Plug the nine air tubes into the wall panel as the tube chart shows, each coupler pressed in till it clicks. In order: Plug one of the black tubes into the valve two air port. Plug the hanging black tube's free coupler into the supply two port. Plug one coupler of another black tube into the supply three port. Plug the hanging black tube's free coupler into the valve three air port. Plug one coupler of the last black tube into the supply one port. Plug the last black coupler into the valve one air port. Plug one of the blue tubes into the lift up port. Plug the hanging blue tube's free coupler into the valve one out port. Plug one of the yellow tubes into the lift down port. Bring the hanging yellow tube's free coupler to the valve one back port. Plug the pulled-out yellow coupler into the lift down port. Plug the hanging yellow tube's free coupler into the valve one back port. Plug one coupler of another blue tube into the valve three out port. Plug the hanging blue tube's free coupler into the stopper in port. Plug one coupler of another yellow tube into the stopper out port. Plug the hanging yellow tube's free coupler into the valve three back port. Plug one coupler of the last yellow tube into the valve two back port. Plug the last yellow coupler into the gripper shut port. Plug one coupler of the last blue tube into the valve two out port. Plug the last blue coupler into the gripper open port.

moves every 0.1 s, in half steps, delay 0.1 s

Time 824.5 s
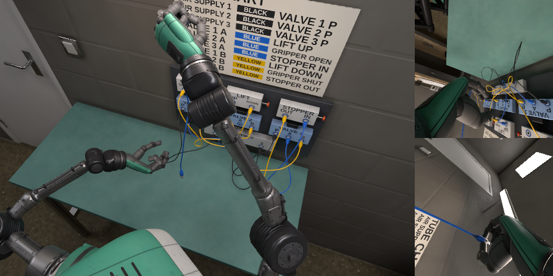C553 R489576385530483594407471524001t518535606i519557607m506545563r490543556l478541551e533655297 L457706390574497567458419542028t515475624i524431625m506432625r490460566l479461559e346706322

Rt503509496
hold
hold
hold
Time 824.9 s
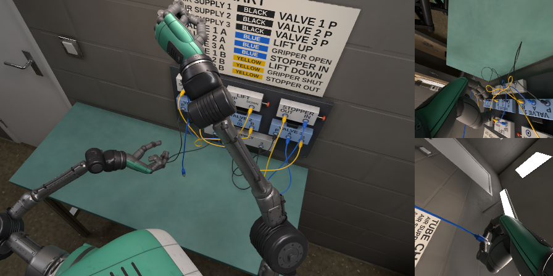C553 R489576385530483594407471524001t519535606i519557607m506545563r490543556l478541551e533655297 L457706390574497567458419542028t515475624i524431625m506432625r490460566l479461559e346706322

hold
hold
hold
hold
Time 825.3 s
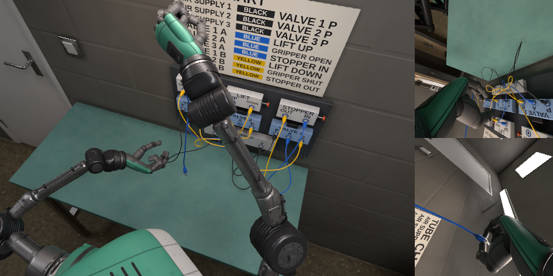C553 R489576385530483594407471524001t519535606i519557607m506545563r490543556l478541551e533655297 L457706390574497567458419542028t515475624i524431625m506432625r490460566l479461559e346706322

hold
hold
hold
hold
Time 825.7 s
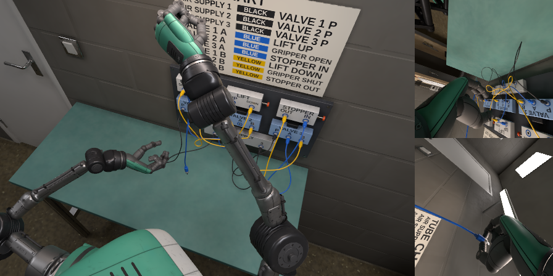C553 R489576385530483594407471524001t519535606i519557607m506545563r490543556l478541551e533655297 L457706390574497567458419542028t515475624i524431625m506432625r490460566l479461559e346706322

hold
hold
hold
hold
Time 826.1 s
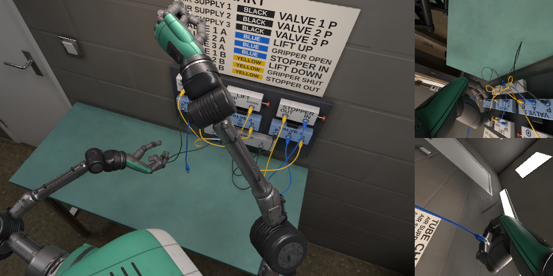C553 R489576385530483594407471524001t519535606i519557607m506545563r490543556l478541551e533655297 L457706390574497567458419542028t515475624i524431625m506432625r490460566l479461559e346706322

hold
hold
hold
hold
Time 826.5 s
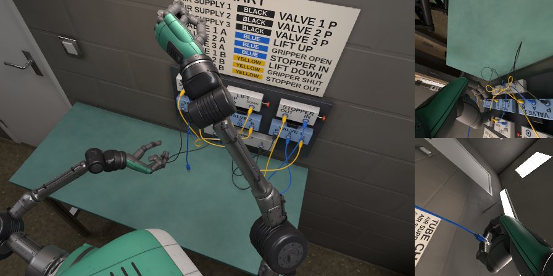C553 R489576385530483594407471524001t519535606i519557607m506545563r490543556l478541551e533655297 L457706390574497567458419542028t515475624i524431625m506432625r490460566l479461559e346706322

hold
R516504475497504501500
R534510451495508504500
R551514433494510506500
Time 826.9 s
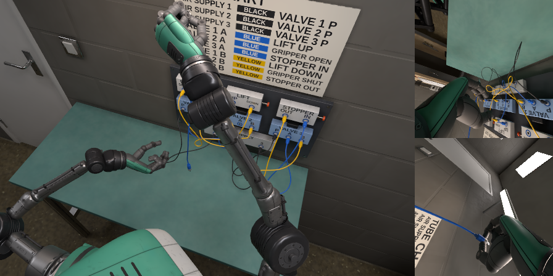C553 R490577383530484594408471525001t519535606i519557607m506545563r490543556l478541551e535655296 L457706390574497567458419542028t515475624i524431625m506432625r490460566l479461559e346706322

R558518426492510505500e567504463
R559518421491512503500
R559518424490512505500
R566520436490512505500
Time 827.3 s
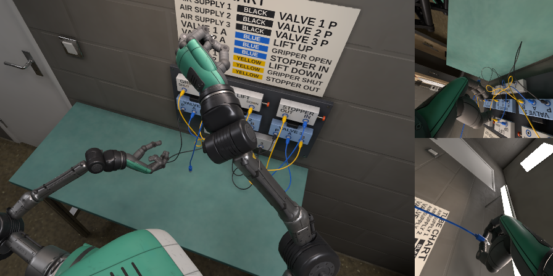C553 R502580367538489592411469533001t519535606i519557607m506545563r490543556l478541551e549656289 L457706390574497567458419542028t515475624i524431625m506432625r490460566l479461559e346706322

R576524449490512505500t500509496
R586526460490512505500
R590526465490512505500e546520463
R590528468490512505500e544520462
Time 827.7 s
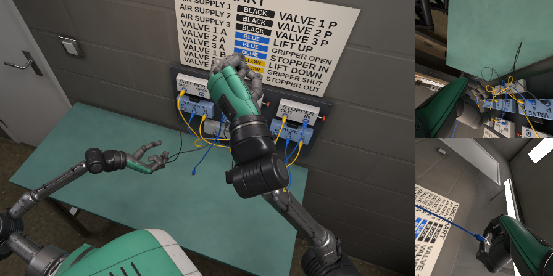C553 R518586355546496589415468543001t519535606i519557607m506545563r490543556l478541551e560660282 L457706390574497567458419542028t515475624i524431625m506432625r490460566l479461559e346706322

R589526470490512505500
R587526469490512505500
R587528469490512505500
R589528470490512505500
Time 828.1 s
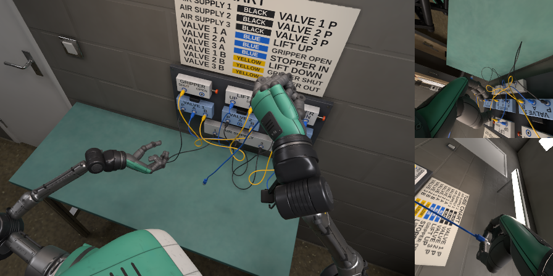C553 R537592348553504584420469552001t519535606i519557607m506545563r490543556l478541551e569666274 L457706390574497567458419542028t515475624i524431625m506432625r490460566l479461559e346706322

R589528470490512505500
R590526468491512506500e528526461
R585524469492512505500e523522465
R567518474493510503500e516516472
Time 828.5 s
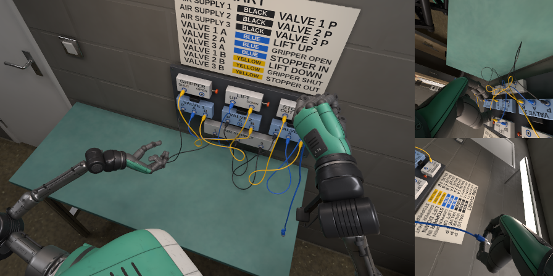C553 R557599341560512579427469561001t519535606i519557607m506545563r490543556l478541551e576672267 L457706390574497567458419542028t515475624i524431625m506432625r490460566l479461559e346706322

R543514485493506503500
R522506493
hold
hold
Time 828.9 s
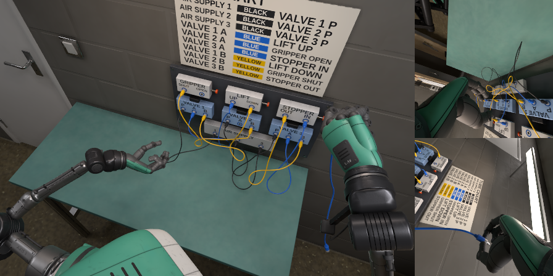C553 R567602337563516576430470565001t519535606i519557607m506545563r490543556l478541551e579674263 L457706390574497567458419542028t515475624i524431625m506432625r490460566l479461559e346706322

hold
hold
hold
hold
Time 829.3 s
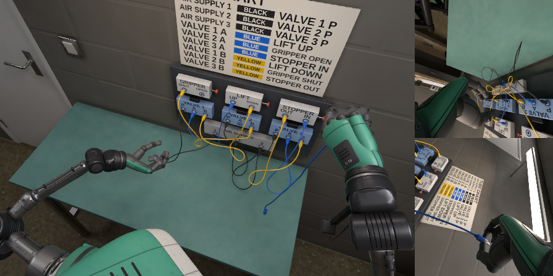C553 R567602337564516575430470565001t519535606i519557607m506545563r490543556l478541551e579674263 L457706390574497567458419542028t515475624i524431625m506432625r490460566l479461559e346706322

hold
hold
hold
hold
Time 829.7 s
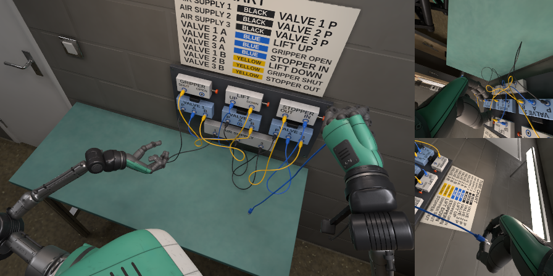C553 R567602337564516575430470565001t519535606i519557607m506545563r490543556l478541551e578674263 L457706390574497567458419542028t515475624i524431625m506432625r490460566l479461559e346706322

hold
hold
hold
hold
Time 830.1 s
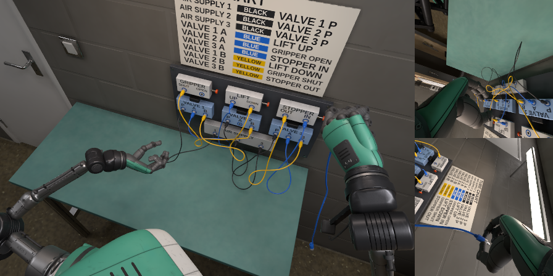C553 R567602337564516576430470565001t519535606i519557607m506545563r490543556l478541551e578674263 L457706390574497567458419542028t515475624i524431625m506432625r490460566l479461559e346706322

hold
hold
hold
hold
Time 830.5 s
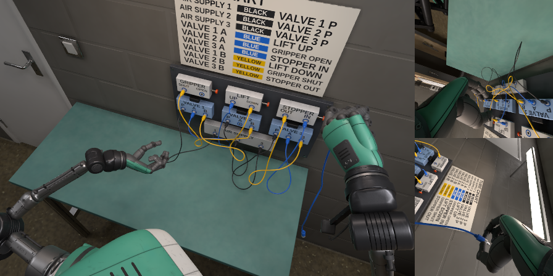C553 R567602337564516576430471565001t519535606i519557607m506545563r490543556l478541551e578674263 L457706390574497567458419542028t515475624i524431625m506432625r490460566l479461559e346706322

hold
hold
hold
hold
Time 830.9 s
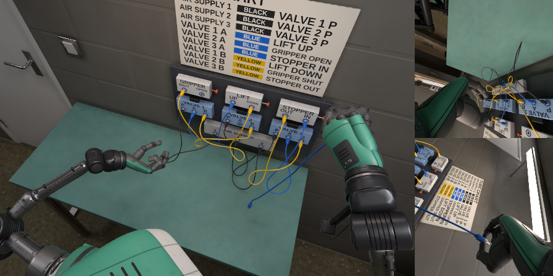C553 R567602337564516576430470565001t519535606i519557607m506545563r490543556l478541551e578674263 L457706390574497567458419542028t515475624i524431625m506432625r490460566l479461559e346706322

hold
hold
hold
hold
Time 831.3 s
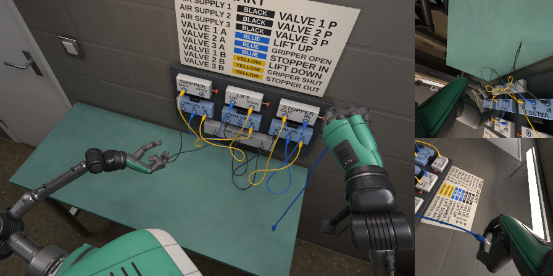C553 R567602337564516576430470565001t519535606i519557607m506545563r490543556l478541551e578674263 L457706390574497567458419542028t515475624i524431625m506432625r490460566l479461559e346706322

hold
hold
hold
hold
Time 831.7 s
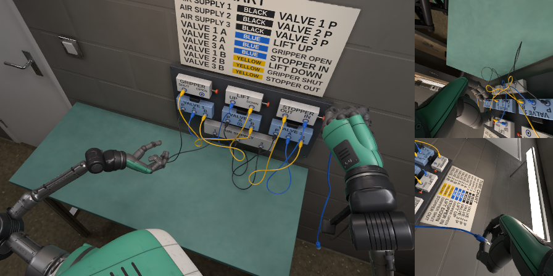C553 R567602337564516576430470565001t519535606i519557607m506545563r490543556l478541551e578674263 L457706390574497567458419542028t515475624i524431625m506432625r490460566l479461559e346706322

hold
hold
hold
hold
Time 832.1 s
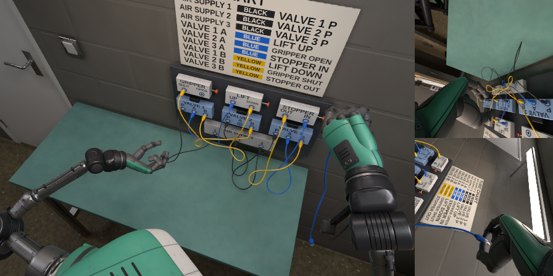C553 R567602337564516576430470565001t519535606i519557607m506545563r490543556l478541551e578674263 L457706390574497567458419542028t515475624i524431625m506432625r490460566l479461559e346706322

hold
hold
hold
hold
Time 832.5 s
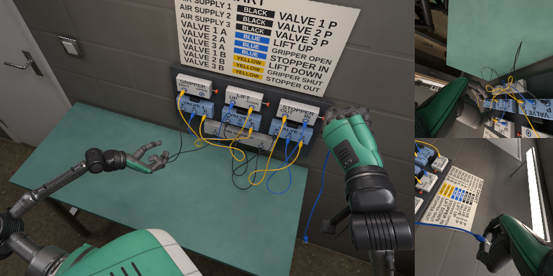C553 R567602337564516576430470565001t519535606i519557607m506545563r490543556l478541551e578674263 L457706390574497567458419542028t515475624i524431625m506432625r490460566l479461559e346706322

hold
hold
hold
hold
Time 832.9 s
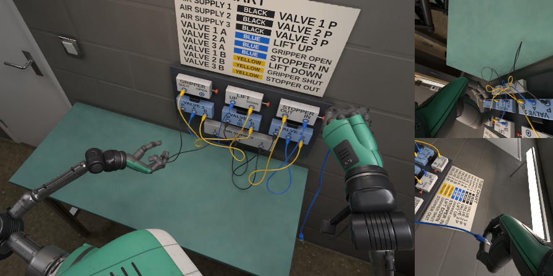C553 R567602337564516576430470565001t519535606i519557607m506545563r490543556l478541551e578674263 L457706390574497567458419542028t515475624i524431625m506432625r490460566l479461559e346706322

hold
hold
hold
hold
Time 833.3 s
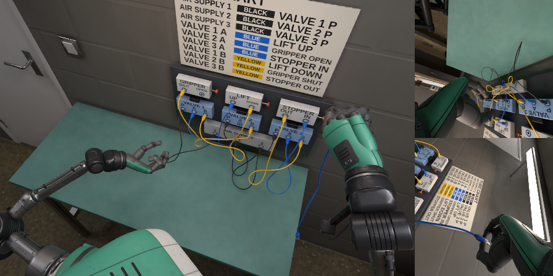C553 R567602337564516576430470565001t519535606i519557607m506545563r490543556l478541551e578674263 L457706390574497567458419542028t515475624i524431625m506432625r490460566l479461559e346706322

hold
hold
hold
hold
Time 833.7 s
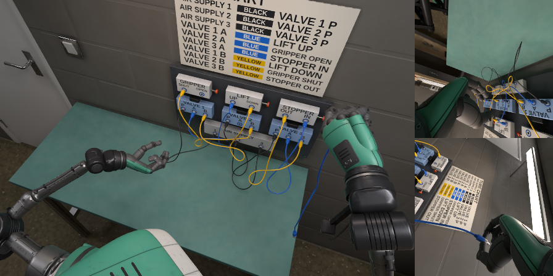C553 R567602337564516576430470565001t519535606i519557607m506545563r490543556l478541551e578674263 L457706390574497567458419542028t515475624i524431625m506432625r490460566l479461559e346706322

hold
hold
hold
hold
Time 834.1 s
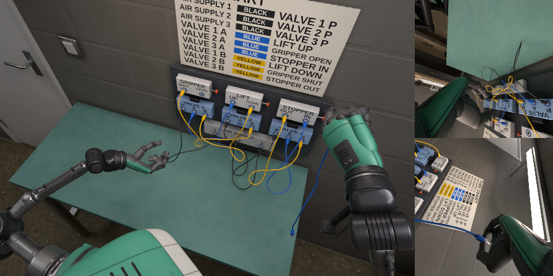C553 R567602337564516576430470565001t519535606i519557607m506545563r490543556l478541551e578674263 L457706390574497567458419542028t515475624i524431625m506432625r490460566l479461559e346706322

hold
hold
hold
hold
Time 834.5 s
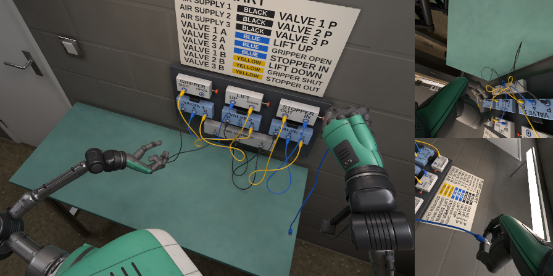C553 R567602337564516576430470565001t519535606i519557607m506545563r490543556l478541551e578674263 L457706390574497567458419542028t515475624i524431625m506432625r490460566l479461559e346706322

hold
hold
hold
hold
